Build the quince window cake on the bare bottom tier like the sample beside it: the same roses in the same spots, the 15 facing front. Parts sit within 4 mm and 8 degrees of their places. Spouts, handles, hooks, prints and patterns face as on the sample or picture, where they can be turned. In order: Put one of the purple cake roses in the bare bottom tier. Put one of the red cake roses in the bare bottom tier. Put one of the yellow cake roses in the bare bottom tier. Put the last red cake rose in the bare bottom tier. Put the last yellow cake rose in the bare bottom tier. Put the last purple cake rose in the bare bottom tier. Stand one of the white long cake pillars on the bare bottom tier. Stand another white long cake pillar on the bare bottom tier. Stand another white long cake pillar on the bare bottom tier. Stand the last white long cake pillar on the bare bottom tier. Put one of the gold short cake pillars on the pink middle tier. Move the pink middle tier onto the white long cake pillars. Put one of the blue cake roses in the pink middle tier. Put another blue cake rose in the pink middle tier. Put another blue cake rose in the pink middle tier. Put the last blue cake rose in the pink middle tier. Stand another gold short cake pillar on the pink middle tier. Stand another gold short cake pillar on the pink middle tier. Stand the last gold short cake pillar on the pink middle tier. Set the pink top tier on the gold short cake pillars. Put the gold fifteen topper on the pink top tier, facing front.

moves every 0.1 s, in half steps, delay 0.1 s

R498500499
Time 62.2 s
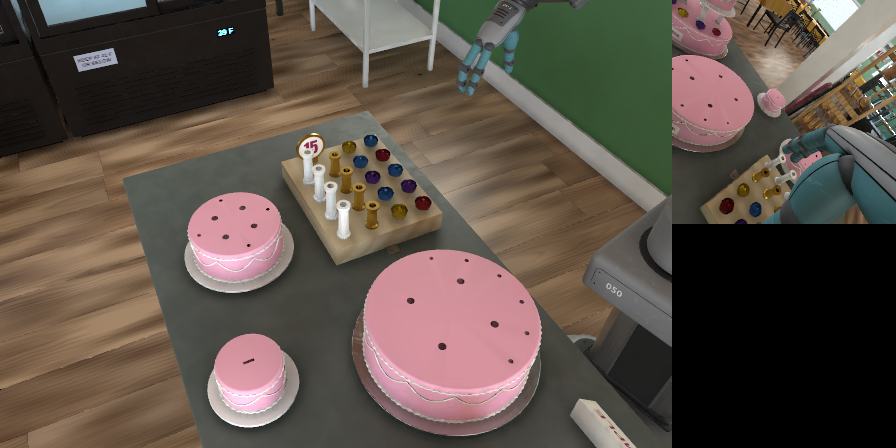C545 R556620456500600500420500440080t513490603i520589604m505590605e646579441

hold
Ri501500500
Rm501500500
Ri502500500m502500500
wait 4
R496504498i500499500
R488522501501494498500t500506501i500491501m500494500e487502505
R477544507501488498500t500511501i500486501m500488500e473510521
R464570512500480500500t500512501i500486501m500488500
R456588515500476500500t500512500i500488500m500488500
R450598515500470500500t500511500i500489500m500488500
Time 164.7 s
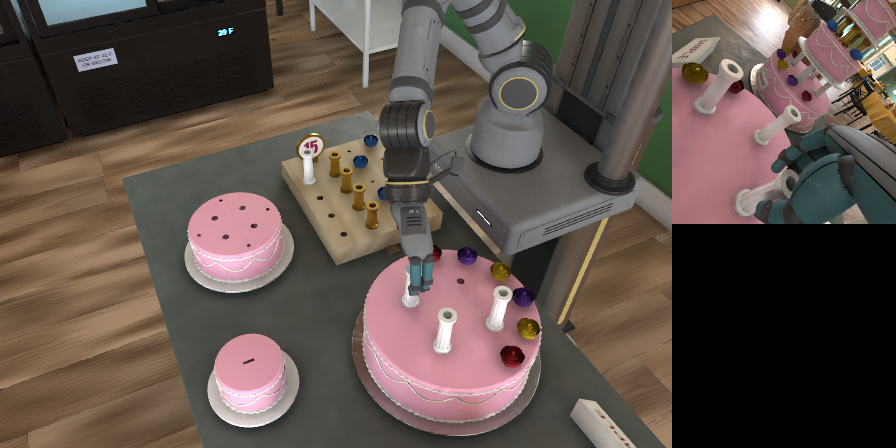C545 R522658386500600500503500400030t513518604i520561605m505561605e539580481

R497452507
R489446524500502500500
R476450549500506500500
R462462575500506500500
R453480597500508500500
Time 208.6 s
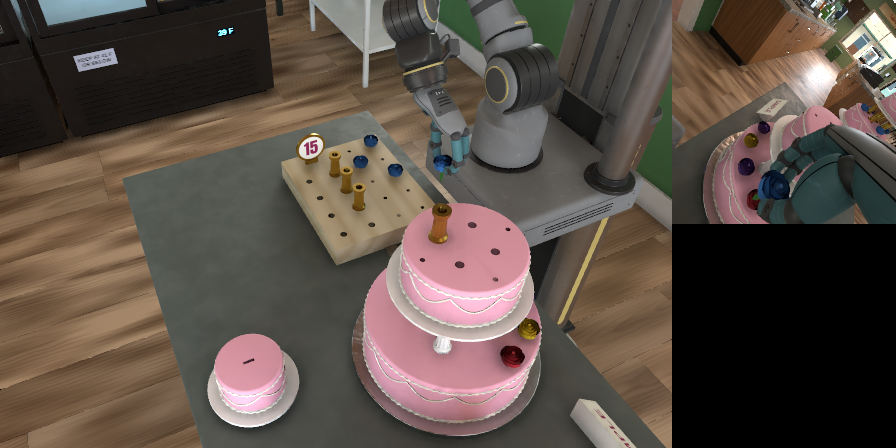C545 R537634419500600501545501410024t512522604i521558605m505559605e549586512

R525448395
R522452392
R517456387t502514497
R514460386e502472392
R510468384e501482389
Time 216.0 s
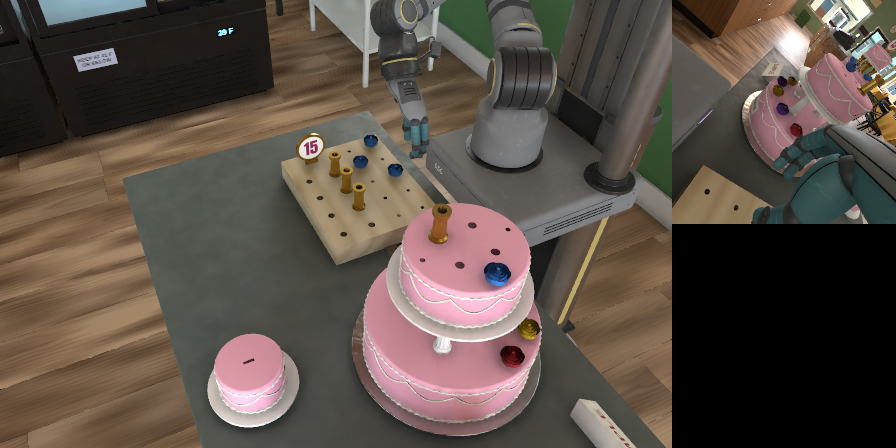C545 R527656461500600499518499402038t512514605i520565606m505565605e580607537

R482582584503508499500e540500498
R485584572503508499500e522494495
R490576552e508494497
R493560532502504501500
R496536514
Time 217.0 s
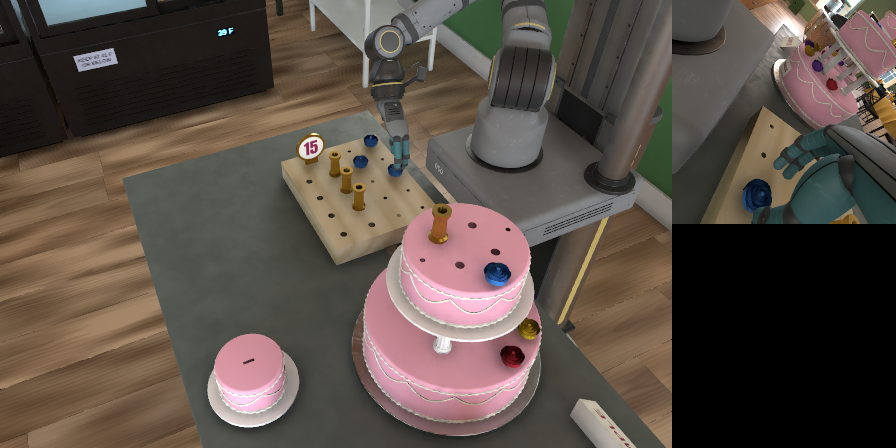C545 R524678479500600500512500401038t512514605i520565606m505565605e584608537

R499536497t500506500i500494500m500495500
R499532497
R498520499t500505500i500494500m500495500
Rt500504500i500494500m500495500
R498502499t500499500i500494500m500495500
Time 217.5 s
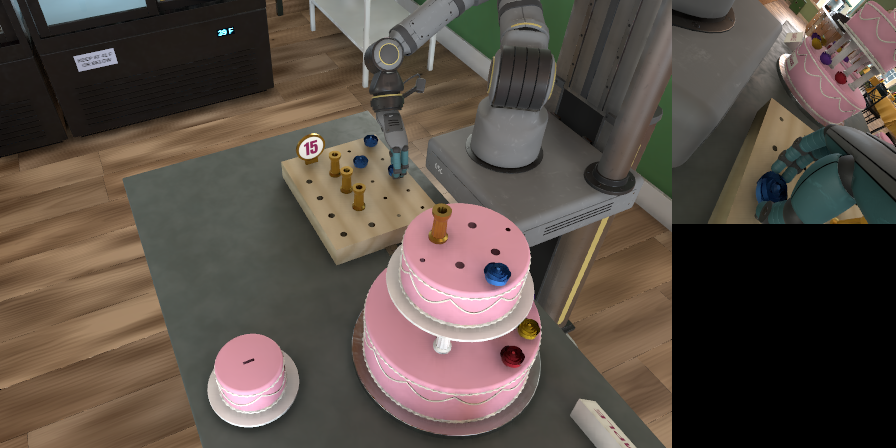C545 R524684478500600500512500401026t512520605i520558606m505559605e582609538

Rt501503499i500498499m500499500
Rt501510498i500497499m500499499
R500498500t502516496i499496498m500497498
R500488500t501515496i499494498m500495498
R498476499i499492498m500494498
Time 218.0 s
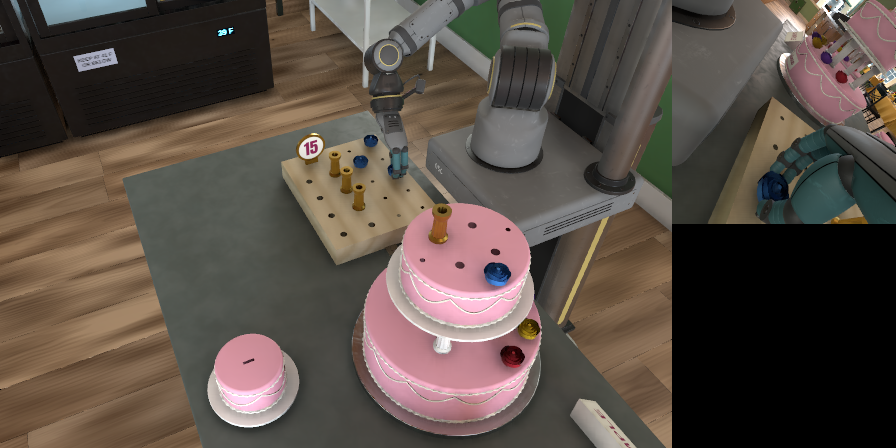C545 R524684478500600500512500401024t513521604i520557605m505558605e582609538

R498460499
R497448497
R494442484
R486438468500498500500
R479430445500496500500
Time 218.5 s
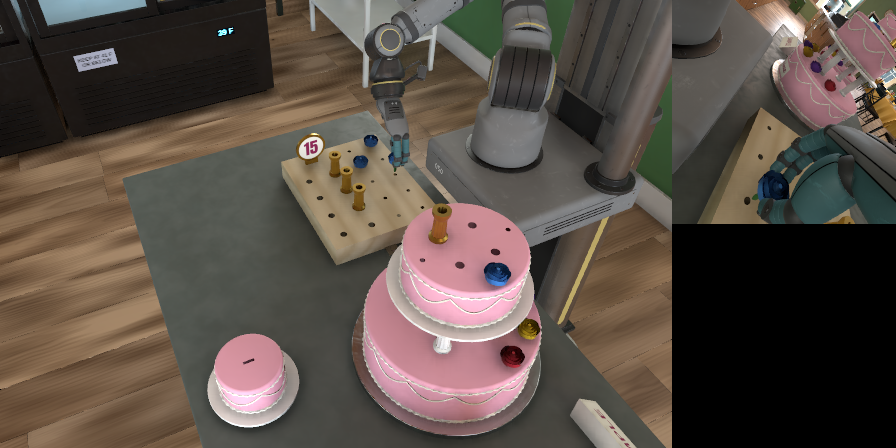C545 R524674477500600501512501401023t512522604i521557605m505558605e584606536

R476422426498494499500
R475420412498494499500
R476420406497494501500
R478422401499492502500
R479426399500492500500e424466464
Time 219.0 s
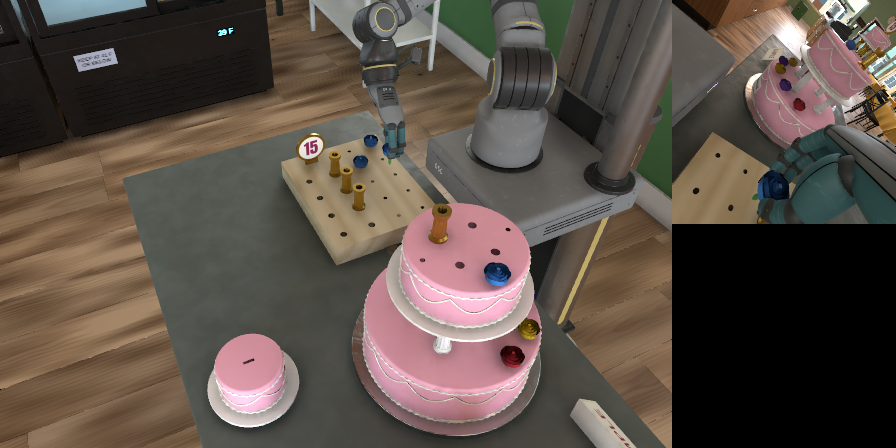C545 R518656459500600501517501401023t512522604i521557605m505558605e570598532

R483428396498492499500
R485430395498492499500
R488432394497492501500
R491434393499492502500
R494438390500492500500
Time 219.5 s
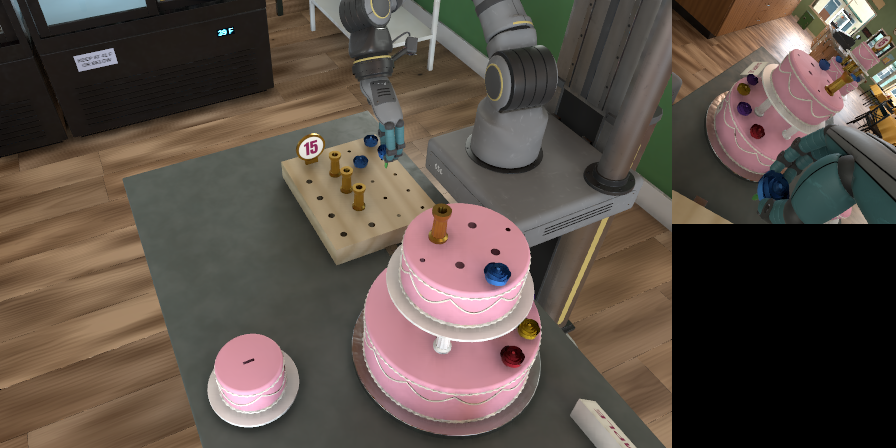C545 R515640435500600501523501403023t512522604i521557605m505558605e553589519

R497440389498492499500
R499442388498492499500
R504446388497492501500
R507450385499492502500e460482408
R511456382499492502500
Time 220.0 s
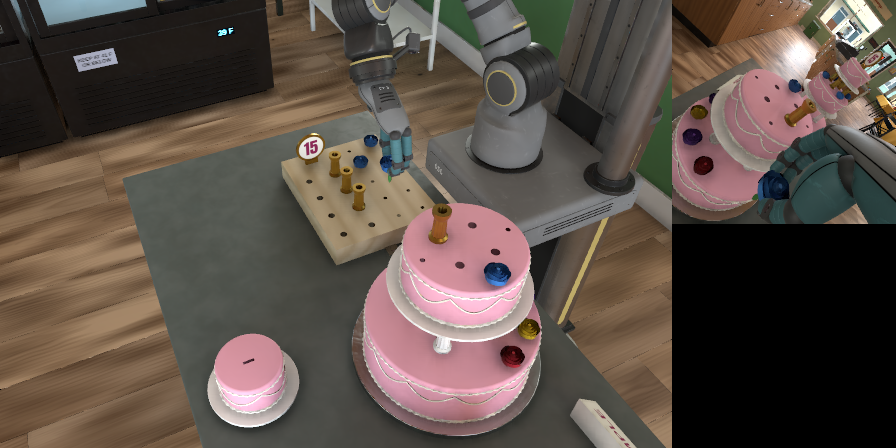C545 R515626409500600501530501404023t512522604i521557605m505558605e543582498

R516462380498492499500
R520470380498492499500
R523482383497494501500t502513497m500493498
R525498391499494502500
R521520418
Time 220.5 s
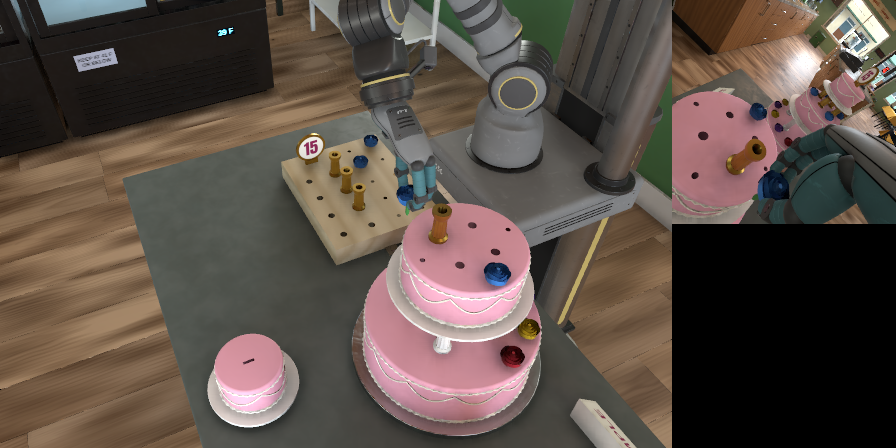C545 R519619382500600500535500406023t513522604i521557605m505558605e536583475

R515534446
R507530475
hold
hold
hold
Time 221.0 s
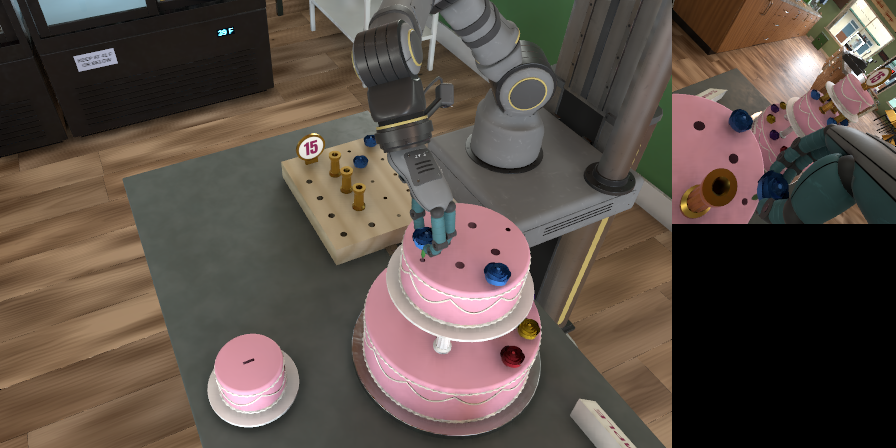C545 R522624372500600501537501407023t513521604i521557605m505558605e534585469

hold
hold
R499498502500498500500
R498498504
hold
hold
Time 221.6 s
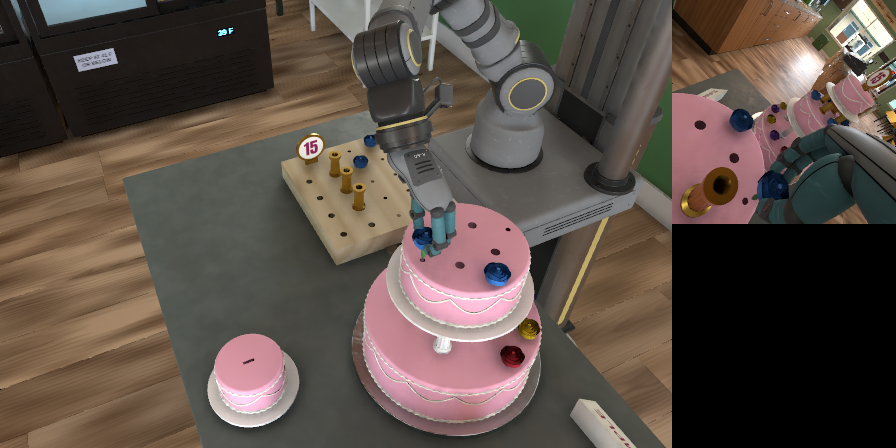C545 R521624373500600500537500407023t513521604i521557605m505558605e534585470

hold
R499500502t502516496i498491498
R500504504t502518495i498490497m500492497
R501508507498500499500i498489497
R502510505t502518495
R501512503
R499512502
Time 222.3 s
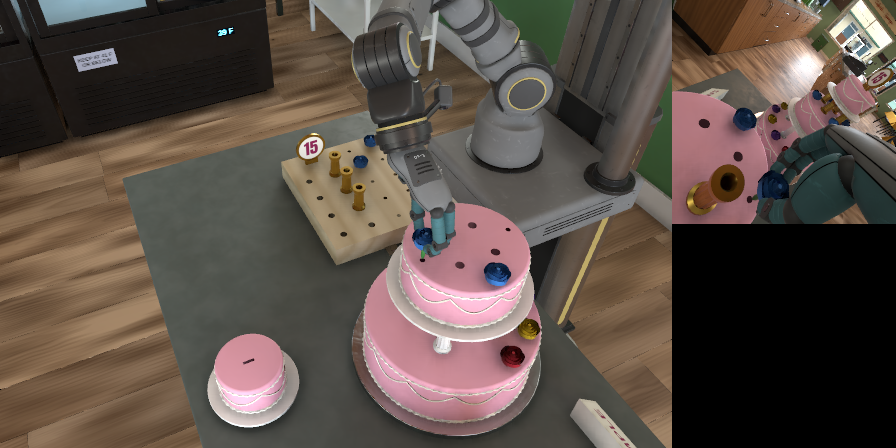C545 R522626373500600500537500407023t513522604i520557605m505558605e534585471

R499512502
R499512502
R497514501
R497516501
R497516501
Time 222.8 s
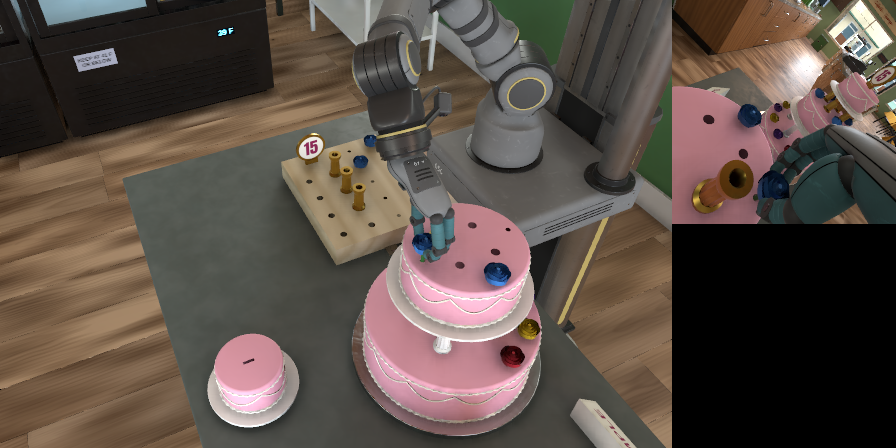C545 R522628373500600500537500407023t513521604i520556605m505557605e533585471

R499516502
R499516502
R500514500
R500514500
R500514500
